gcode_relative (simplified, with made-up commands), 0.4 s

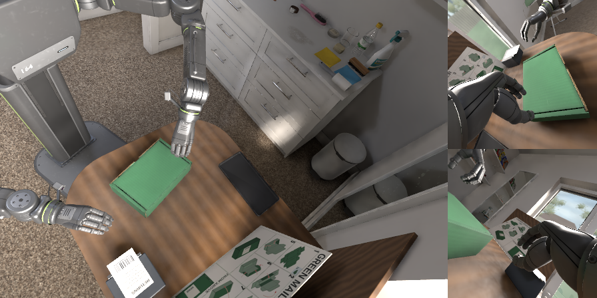R 551 -231 99, 71 29 -64, 57 29 77, 21, tips 13 24 104, 18 57 105, 4 59 105, -11 59 102, -23 61 92. L 563 74 142, 0 0 -100, -40 92 0, 35, tips 12 -16 105, 17 -63 106, 3 -63 106, -10 -64 102, -23 -66 92. Base. Camera 787 -272 888, -11 51 -86, 81 55 22

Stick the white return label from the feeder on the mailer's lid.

T1 G91 G1 X20.5 Y-16.8 Z-3.3 A2.7 B-4.0 C-16.0 S25.4
T1 M100 (thumb) -0.9 -7.8 1.5
T1 M100 (index) 0.0 3.7 0.7
T2 G91 G1 X1.4 Y0.8 Z-0.7 A-0.2 B-0.1 C-0.2 S34.5
